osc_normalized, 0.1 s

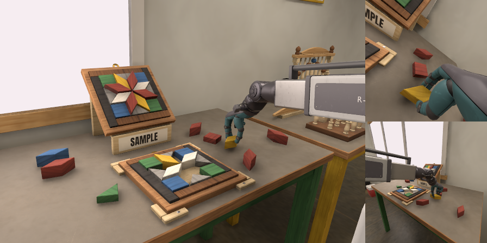R 728 -14 885, 0 0 -100, 100 3 0, 33, tips 15 19 122, 23 67 123, 6 68 123, -8 29 69, -16 30 59. Base. Camera -59 554 1281, 86 -39 -34, -40 -92 5

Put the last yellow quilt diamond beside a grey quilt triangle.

[-0.030, 0.039, 0.034, 0.000, 0.000, -0.065, 0.61, 0.000, 0.000, 0.000, 0.000, 0.000, 0.000, 0.000, 0.000, 0.000, 0.000, 0.000, 0.000, 0.000, 0.000, 0.000, 0.000, 0.000, 0.000]
